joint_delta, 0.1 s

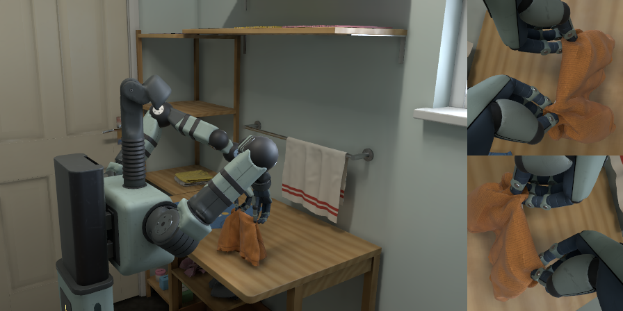R joints 139 22 61 106 61 -31 -34, 435 -86 147, -37 -20 -91, 79 45 -42, 0, tips 15 40 102, 19 51 107, 2 42 104, -11 40 102. L joints 145 8 53 101 43 -37 -23, 433 18 150, -36 20 -91, -78 47 42, 0, tips 14 -40 101, 18 -51 105, 2 -47 104, -10 -44 102. Torso joints 566. Base. Camera -437 -1176 726, 56 79 -25, 82 -58 1

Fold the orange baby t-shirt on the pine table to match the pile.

R480478482470493513487500t504530479i496472486m502491495r500500500 L478472479464500500486500t504473481i499524489m501508496r500500500
